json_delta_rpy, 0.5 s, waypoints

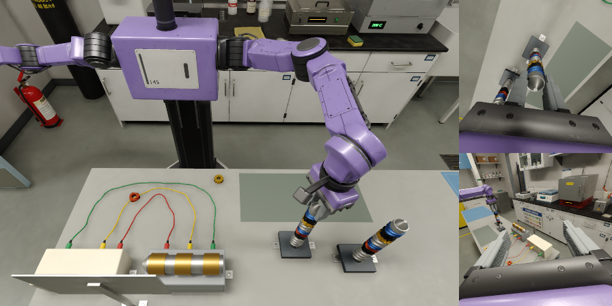R 435 -500 1259, 65 76 -7, 76 -64 9, 94. L 613 424 1052, 0 0 -100, -94 -34 0, 30. Base. Camera 877 216 1562, -64 0 -76, -2 100 1

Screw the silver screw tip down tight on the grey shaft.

{"right": {"position": {"x": -0.1, "y": 0.1, "z": 0.0}}, "left": {"position": {"x": -0.6, "y": -0.1, "z": 11.1}, "rotation": {"roll": 0.0, "pitch": 0.0, "yaw": -0.9}, "grip": 0.53}, "base": {"forward": -0.2, "left": 0.0, "turn_left": 0.0}}
